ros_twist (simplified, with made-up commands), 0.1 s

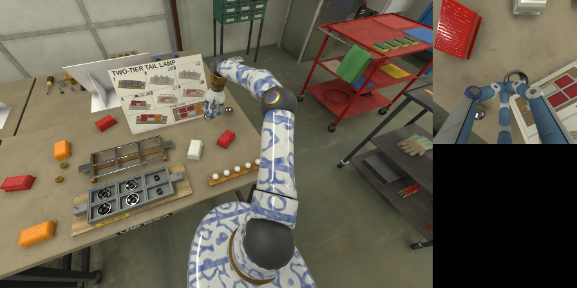R 658 -25 921, -1 14 -99, 81 58 8, 0, tips 0 -8 146, 7 4 146, -7 3 145. Base. Camera 13 131 1547, 59 -16 -79, -26 -97 0

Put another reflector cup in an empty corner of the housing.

twist: {linear: {x: -0.181, y: 0.195, z: 0.074}, angular: {x: 0.00, y: 0.00, z: 0.00}}
gripper: {position: 0.000}
thumb: {thumb_x: 0.000, thumb_y: 0.000, thumb_z: 0.000}
index: {index_x: 0.000, index_y: 0.000, index_z: 0.000}
middle: {middle_x: 0.011, middle_y: 0.009, middle_z: -0.006}
cmd_vel: {linear: {x: 0.000, y: 0.000}, angular: {z: 0.00}}
